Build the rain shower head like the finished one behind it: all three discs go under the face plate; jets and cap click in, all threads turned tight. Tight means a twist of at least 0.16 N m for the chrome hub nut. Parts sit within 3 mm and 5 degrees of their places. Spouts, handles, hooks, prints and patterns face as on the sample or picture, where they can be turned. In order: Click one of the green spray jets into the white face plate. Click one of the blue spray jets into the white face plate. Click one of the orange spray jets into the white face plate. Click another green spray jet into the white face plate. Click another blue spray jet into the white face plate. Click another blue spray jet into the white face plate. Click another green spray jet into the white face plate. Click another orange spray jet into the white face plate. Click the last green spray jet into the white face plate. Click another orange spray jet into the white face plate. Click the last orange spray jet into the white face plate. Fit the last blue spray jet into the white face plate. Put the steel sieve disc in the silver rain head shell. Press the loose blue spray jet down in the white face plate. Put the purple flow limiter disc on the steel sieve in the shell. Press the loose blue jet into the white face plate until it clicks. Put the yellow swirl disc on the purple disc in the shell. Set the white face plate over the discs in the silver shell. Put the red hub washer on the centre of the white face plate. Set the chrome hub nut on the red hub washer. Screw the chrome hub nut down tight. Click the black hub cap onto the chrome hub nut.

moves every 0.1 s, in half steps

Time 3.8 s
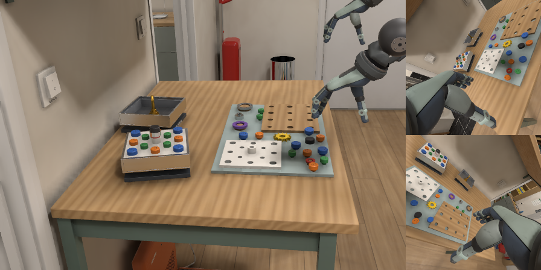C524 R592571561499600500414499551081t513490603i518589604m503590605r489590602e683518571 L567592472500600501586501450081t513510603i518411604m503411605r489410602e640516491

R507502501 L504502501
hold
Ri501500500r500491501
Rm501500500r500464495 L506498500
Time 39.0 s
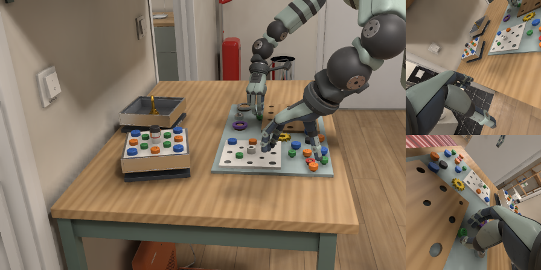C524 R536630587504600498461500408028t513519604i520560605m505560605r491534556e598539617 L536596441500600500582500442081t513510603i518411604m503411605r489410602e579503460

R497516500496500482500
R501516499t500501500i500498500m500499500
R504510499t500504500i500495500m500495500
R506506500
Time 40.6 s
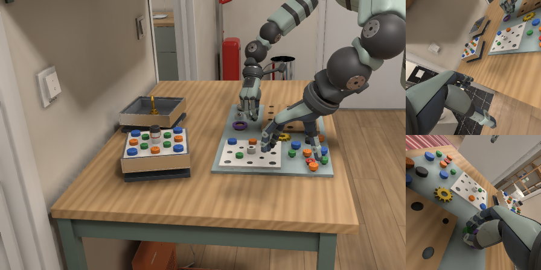C524 R530628571508600498456502410014t513525604i520551605m505553605r491534551e590539610 L536596441500600500582500442081t513510603i518411604m503411605r489410602e579503460

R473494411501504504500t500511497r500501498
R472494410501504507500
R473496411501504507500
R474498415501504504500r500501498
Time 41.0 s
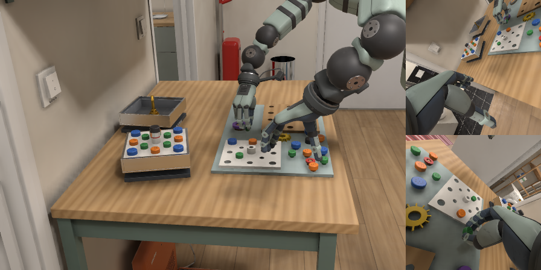C524 R523627549504600499452501412008t513529603i520549604m505551605r491535549e583539600 L536596441500600500582500442081t513510603i518411604m503411605r489410602e579503460

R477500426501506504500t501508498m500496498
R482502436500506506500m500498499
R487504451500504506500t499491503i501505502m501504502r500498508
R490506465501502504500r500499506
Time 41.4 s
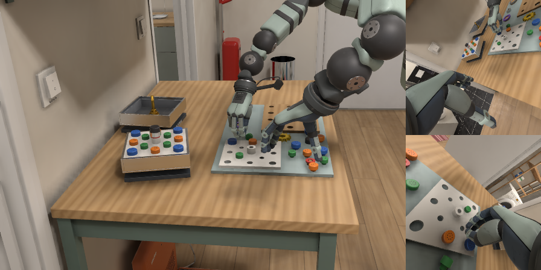C524 R518628535501600500449500414000t514535602i519547604m505548603r491535549e578540590 L536597440500600500582500442081t513510603i518411604m503411605r489410602e579503460

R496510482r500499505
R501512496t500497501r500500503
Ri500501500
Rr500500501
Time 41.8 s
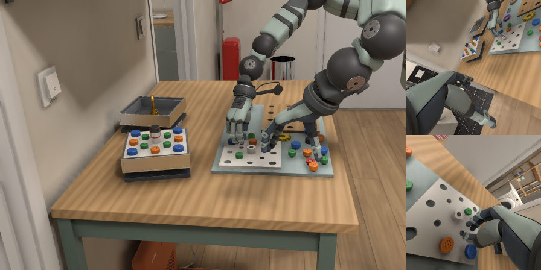C524 R517630532500600500449500414012t513527604i520551605m505551605r491534555e576542588 L536596440500600500582500442081t513510603i518411604m503411605r489410602e579503460

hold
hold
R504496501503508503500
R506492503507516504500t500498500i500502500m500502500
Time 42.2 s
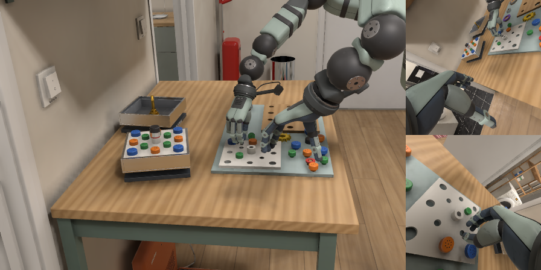C524 R517630532499600501447501415012t513527604i520552605m505551605r491534555e576541588 L536596440500600500582500442081t513510603i518411604m503411605r489410602e579503460

R507490504510524504500t500495500i500505500m500506500
R508492508514528506500t500491500i500508500m500509500
R510492510516532507500i500507500
R513494513514532508500
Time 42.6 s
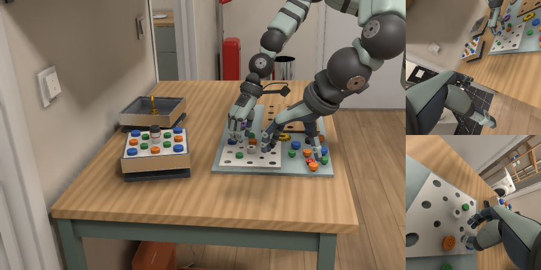C524 R518628534497599511430506428027t513519604i520559605m506559605r491534555e577536586 L536596440500600500582500442081t513510603i518411604m503411605r489410602e579503460

R511496514514532508500
R511496514514532506500
R511496514514532506500
R511498514514532508500
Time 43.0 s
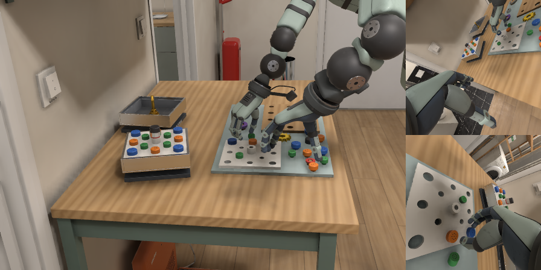C524 R520628537496597522415508448030t512518604i520561605m506561605r491534555e577532580 L536596440500600500582500442081t513510603i518411604m503411605r489410602e579503460

R510498513514532508500
R511500511516530507500
R511500514516532507500e490508453
R510500516516532507500
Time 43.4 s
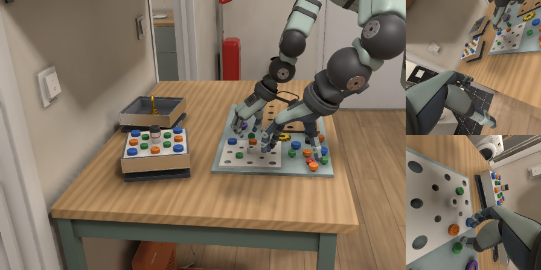C524 R522627540497594534405507471030t513518604i520561605m506561605r491534555e576531571 L536597440500600500582500442081t513510603i518411604m503411605r489410602e579503460

R511502514513532507500
R510502513514532508500
R509504511516532507500
R509506511514532506500
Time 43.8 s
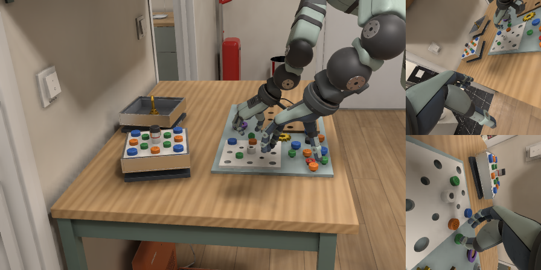C524 R524628543500590543400504492030t513518604i520561605m506561605r491534555e574534559 L536596440500600500582500442081t513510603i518411604m503411605r489410602e579503460

R507506507513528507500
R504506504510520507500
R504506504506512503500
R503506503
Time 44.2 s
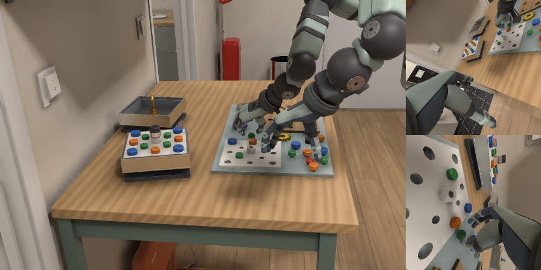C524 R525630544506587550401500512030t513518604i520561605m506561605r491534555e574539551 L536597440500600500582500442081t513510603i518411604m503411605r489410602e579503460

hold
hold
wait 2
R503498503
hold
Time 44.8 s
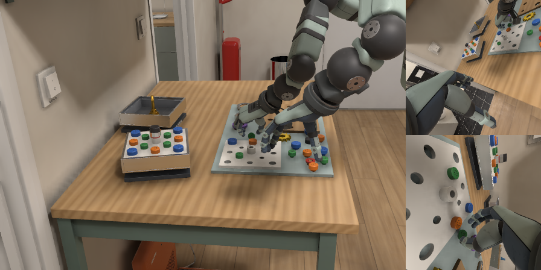C524 R525630544506586550401500512030t513518604i520561605m506561605r491534555e574539551 L536596440500600500582500442081t513510603i518411604m503411605r489410602e579503460

R501498504
hold
hold
hold
R507498504
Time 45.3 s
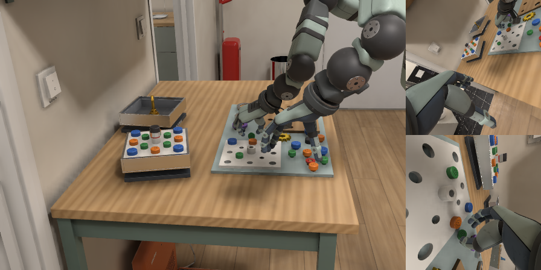C524 R525630545506587550401500512030t513518604i520561605m506561605r491534555e574539551 L536597440500600500582500442081t513510603i518411604m503411605r489410602e579503460

R508500508
R509506511
R506514511
R504518513
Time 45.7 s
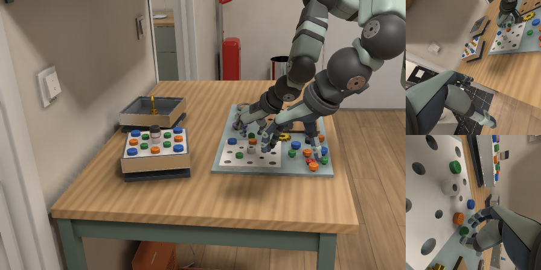C524 R526632547506586550401500512030t513518604i520561605m506561605r491534555e573540552 L536596440500600500582500442081t513510603i518411604m503411605r489410602e579503460

R503516511t500502500i500499500m500499500
R503510508t500505500i500496500m500495500
R503506506
Rt500504500i500496500m500495500
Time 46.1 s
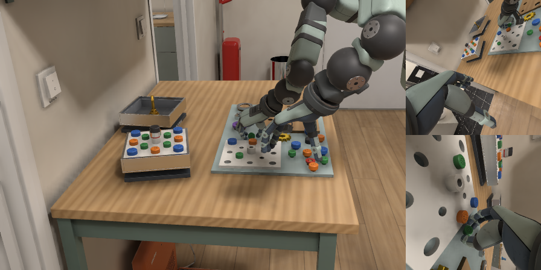C524 R526635548506587550401500512023t513521604i520558605m506557605r491534555e573541553 L536597440500600500582500442081t513510603i518411604m503411605r489410602e579503460

R503500503t500504500i500496500m500495500
Ri500496500
Rt500503500i500496500
Ri500499500
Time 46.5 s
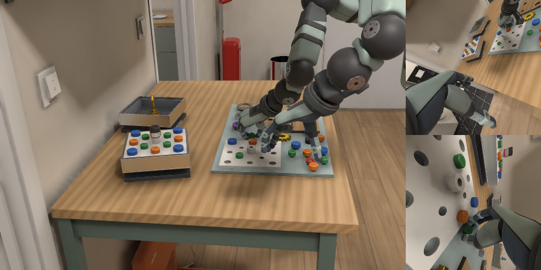C524 R526635548506586550401500512017t513524605i520553605m506553605r491534555e573541553 L536596440500600500582500442081t513510603i518411604m503411605r489410602e579503460

R503498503497500500500t500507498i499498499m500497498r500500498
R503496503490498501500t501510497i499497499m499495498
R503494503483498503500t501510497r500500497
R503490506476498501500t501510497i499495499m500494498
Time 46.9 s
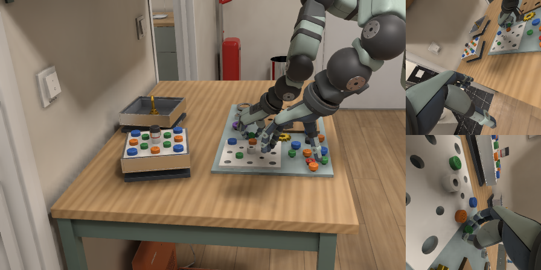C524 R526634548505591542401500511015t513526604i520554605m505553605r491534553e573539557 L536597440500600500582500442081t513510603i518411604m503411605r489410602e579503460

R503486506467498501500i499494498r500500498
R503484506465496501500r500500498
R503482508465496501500t500510497r500500498e514486590
R501482513466496503500t500508498i500496499m499495498r500500498
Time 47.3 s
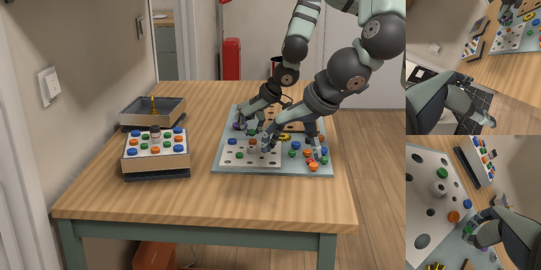C524 R526631549503598517400501508015t513525604i520553605m506552605r491534550e575534575 L536596440500600500582500442081t513510603i518411604m503411605r489410602e579503460

R501486518466498503500i500497499r500501498
R503490523465498501500r500501498
R504494524465496501500r500501498
R503498525466496503500
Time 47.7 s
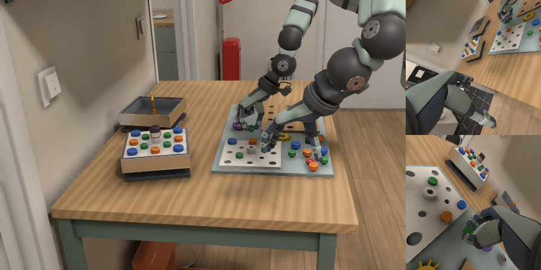C524 R526629552501600495400501505015t513525604i520553605m505552605r491535548e582534595 L536596440500600500582500442081t513510603i518411604m503411605r489410602e579503460

R501502524465496501500
R501506521465496501500
R501506518466498503500
R501508513472498503500
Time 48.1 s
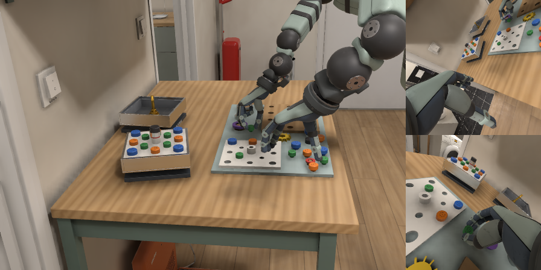C524 R526630556499594467400500503015t513525604i520553605m505552605r491535548e590541611 L536596441500600500582500442081t513510603i518411604m503411605r489410602e579503460

R501508507479498501500
R503508503487498501500
R501506499
R501502499
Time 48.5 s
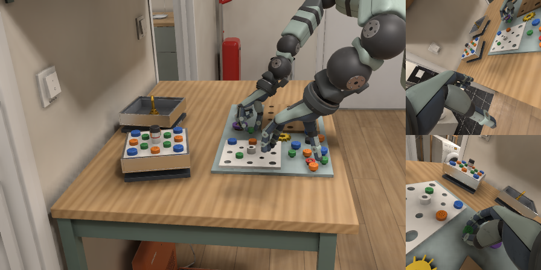C524 R526632557499591460400500501015t513525604i520553605m505552605r491535548e593546615 L536596441500600500582500442081t513510603i518411604m503411605r489410602e579503460

hold
hold
R503502500
R501506499t499508498r500501499
R501510499
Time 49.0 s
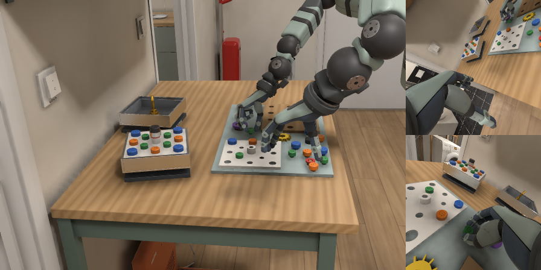C524 R526633557499592460400500501015t513525604i520553605m505552605r491536547e592546615 L536596441500600500582500442081t513510603i518411604m503411605r489410602e579503460

R501508499t499506499m500497499
R503504500t500502500i500499500m500499500
Rt501500500i500501500m500501500r500499501
Rt501500500
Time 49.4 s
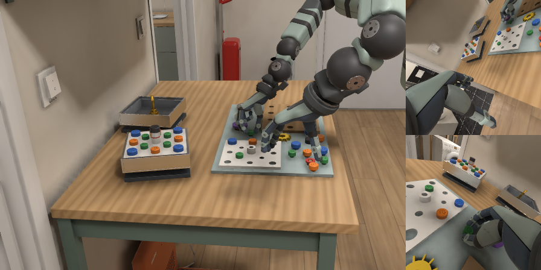C524 R526634557499592460400500501016t512524605i520553605m505553605r491536547e592547615 L536596441500600500582500442081t513510603i518411604m503411605r489410602e579503460

Rt501499500i500501500m500501500
Ri500501500m500501500
Rt500497500i500503500m500503500
Rt500495500i500506500m500506500r500499502
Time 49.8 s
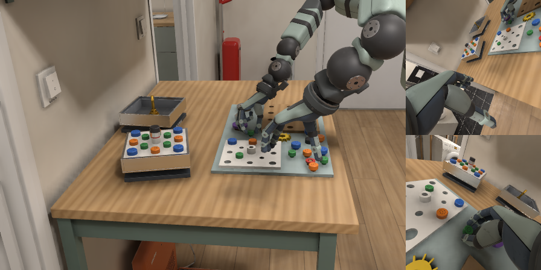C524 R526634557499592460400500501019t513523605i520555605m505555605r491535548e592547615 L536596441500600500582500442081t513510603i518411604m503411605r489410602e579503460

Rr500499504
Rt500497500m500504500r500499505
Rr500499505
Rr500500504
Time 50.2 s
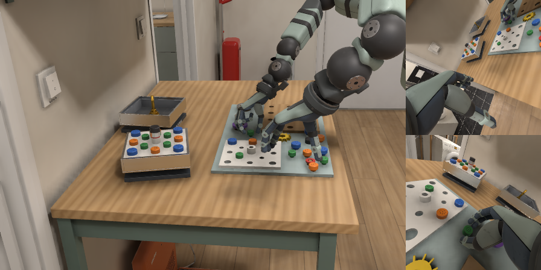C524 R526634557499592460400500501029t513519605i520560605m505560605r491534552e592547615 L536596441500600500582500442081t513510603i518411604m503411605r489410602e579503460

hold
hold
R501490501
R503478506
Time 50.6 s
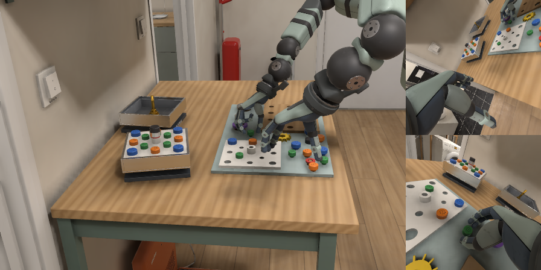C524 R526633557499592460400500501030t513518605i520561605m505561605r491534555e592546615 L536596441500600500582500442081t513510603i518411604m503411605r489410602e579503460

R504466510
R501462513501500499500e514482508
R501470507507496499500
R501480501513492501500i500499500m500499500
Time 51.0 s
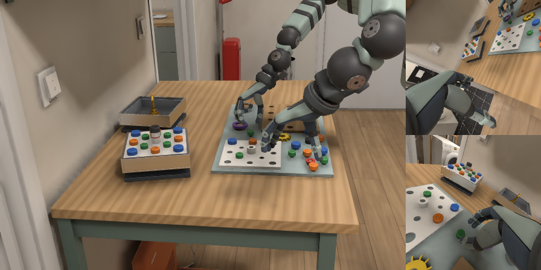C524 R526627559500592460400500501030t513518605i520561605m505561605r491534555e595542616 L536596441500600500582500442081t513510603i518411604m503411605r489410602e579503460

R503486494520488503500
R501490490525486503500
R501498487527484504500
R503508486525484503500
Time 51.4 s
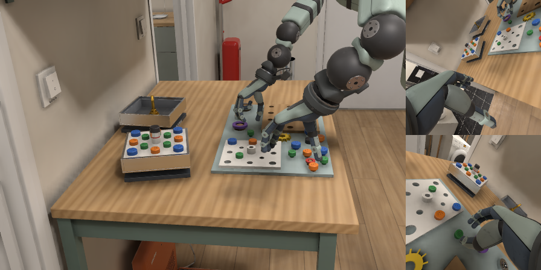C524 R526625558501598478401499490029t513518605i520560605m505560605r491534555e592537611 L536596440500600500582500442081t513510603i518411604m503411605r489410602e579503460

R501512487525484503500
R501512490524484504500
R503512494521486504500
R503510497517490503500
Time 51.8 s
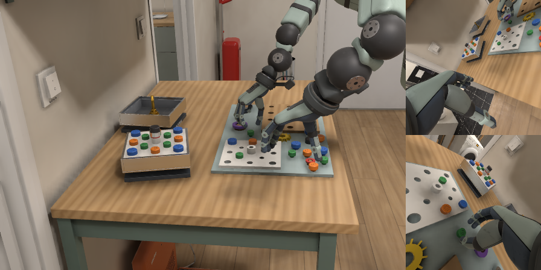C524 R526628556500600496402499478029t513518605i520560605m505560605r491534555e587535603 L536596440500600500582500442081t513510603i518411604m503411605r489410602e579503460

R503508500508494500500
R503506500503498500500
hold
hold
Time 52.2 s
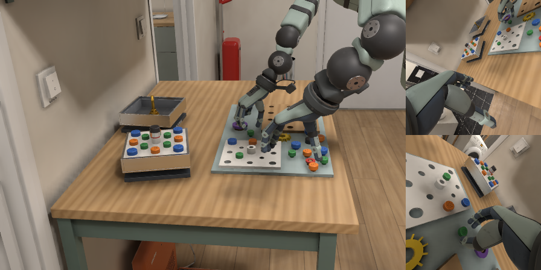C524 R526630556500600500403500476029t513518605i520560605m505560605r491534555e586535602 L536596440500600500582500442081t513510603i518411604m503411605r489410602e579503460

hold
R501512499
R503524497t500502500m500498500
R501520499t500505500i500496500m500495500
